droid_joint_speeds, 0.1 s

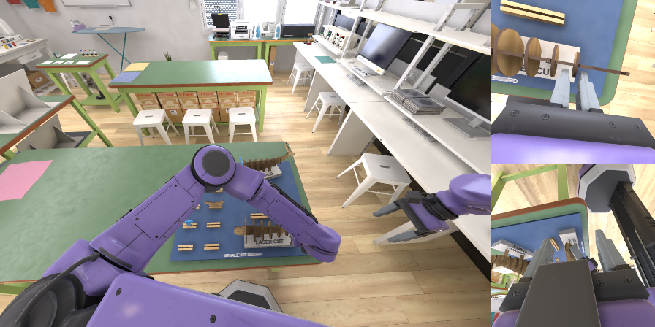R joints 160 43 -16 107 1 -66 77, 404 -381 243, -10 41 -91, -97 -24 0, 70. L joints 96 -17 61 91 50 86 103, 370 -133 119, 38 9 -92, 24 -97 0, 16. Torso joints 788. Base. Camera 127 15 762, 65 13 -75, 20 -98 0

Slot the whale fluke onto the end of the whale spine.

[0.00, 0.00, 0.00, 0.00, 0.00, 0.00, 0.00, 0.26, 0.35, 0.32, 0.22, 0.49, 0.08, 0.06, -0.22, 0.83, 0.000, 0.000, 0.000, 0.00]
